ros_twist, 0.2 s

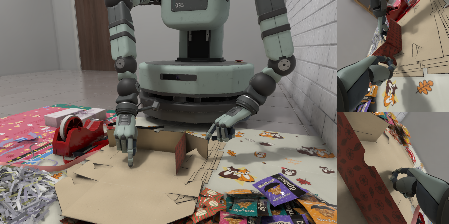R 536 -52 15, 1 0 -100, 94 33 1, 0, tips 28 66 80, 24 92 102, 5 34 54, -8 32 49. L 439 197 42, 10 -1 -99, -63 78 -8, 0, tips 27 -65 79, 24 -92 102, 4 -34 54, -8 -31 49. Camera 1062 260 307, -91 -33 -26, -35 94 0

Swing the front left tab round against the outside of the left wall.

right_twist: {linear: {x: -0.001, y: 0.002, z: -0.026}, angular: {x: 0.00, y: 0.00, z: 0.00}}
right_gripper: {position: 0.000}
right_thumb: {thumb_x: 0.000, thumb_y: 0.000, thumb_z: 0.000}
right_index: {index_x: 0.000, index_y: 0.000, index_z: 0.000}
right_middle: {middle_x: 0.000, middle_y: 0.000, middle_z: 0.000}
right_ring: {ring_x: 0.000, ring_y: 0.000, ring_z: 0.000}
left_twist: {linear: {x: 0.000, y: 0.000, z: 0.000}, angular: {x: 0.00, y: 0.00, z: 0.00}}
left_gripper: {position: 0.000}
left_thumb: {thumb_x: 0.000, thumb_y: 0.000, thumb_z: 0.000}
left_index: {index_x: 0.000, index_y: 0.000, index_z: 0.000}
left_middle: {middle_x: 0.000, middle_y: 0.000, middle_z: 0.000}
left_ring: {ring_x: 0.000, ring_y: 0.000, ring_z: 0.000}
